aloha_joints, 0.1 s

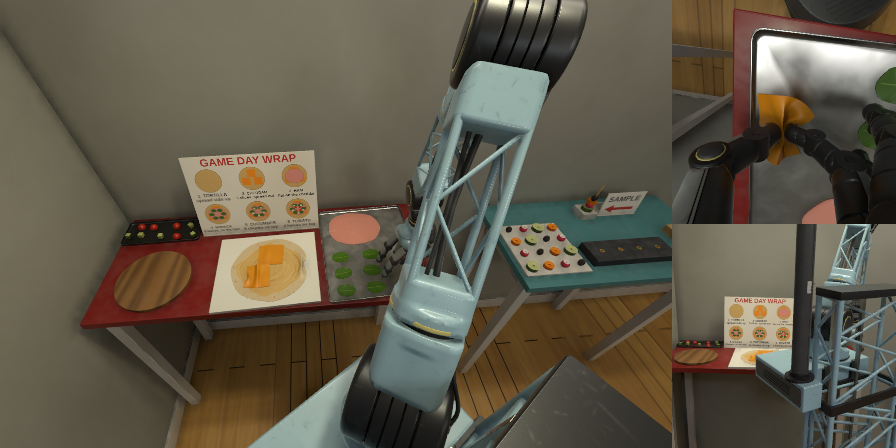R joints 62 32 10 126 -21 22 -98, 362 -423 39, -2 -4 -100, 44 90 -5, 2, tips 0 -15 174, 30 95 176, 0 11 176, -30 95 176. Torso joints 585. Base. Camera 5 153 839, 56 -43 -71, -60 -80 0
[1.076, 0.562, 0.172, 2.202, -0.364, 0.385, -1.704, 0.02, 0.000, -0.015, 0.174, 0.030, 0.095, 0.176, 0.000, 0.011, 0.176, -0.030, 0.095, 0.176, 0.585, 0.000, 0.000, 0.000]

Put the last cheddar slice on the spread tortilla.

[1.095, 0.505, 0.205, 2.206, -0.340, 0.440, -1.719, 0.00, 0.000, -0.006, 0.171, 0.030, 0.095, 0.176, 0.000, 0.000, 0.171, -0.030, 0.095, 0.177, 0.586, 0.000, 0.000, 0.000]
